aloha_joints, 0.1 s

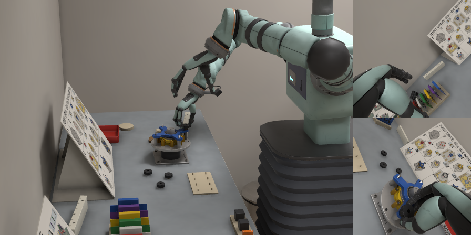R joints 40 87 -64 128 54 -45 62, 391 -281 117, -2 0 -100, 92 39 -2, 20, tips 12 23 104, 18 57 105, 3 54 105. L joints 100 88 -70 126 110 -91 91, 437 239 405, 0 0 -100, -100 0 0, 81, tips 13 10 103, 18 -89 104, 3 -90 105. Torso joints 306. Base. Camera 646 1688 859, -11 -94 -34, -99 11 0
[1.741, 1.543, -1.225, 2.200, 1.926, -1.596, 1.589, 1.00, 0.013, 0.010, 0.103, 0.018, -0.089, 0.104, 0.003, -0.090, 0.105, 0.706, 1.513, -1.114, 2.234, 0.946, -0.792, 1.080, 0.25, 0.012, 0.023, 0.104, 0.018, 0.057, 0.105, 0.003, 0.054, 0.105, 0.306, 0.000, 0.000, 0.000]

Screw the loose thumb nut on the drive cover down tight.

[1.738, 1.541, -1.226, 2.198, 1.922, -1.594, 1.588, 1.00, 0.013, 0.010, 0.103, 0.018, -0.089, 0.104, 0.003, -0.090, 0.105, 0.620, 1.379, -1.002, 2.316, 0.866, -1.333, 1.776, 0.06, 0.015, 0.035, 0.100, 0.017, 0.047, 0.102, 0.004, 0.051, 0.104, 0.306, 0.000, 0.000, 0.000]
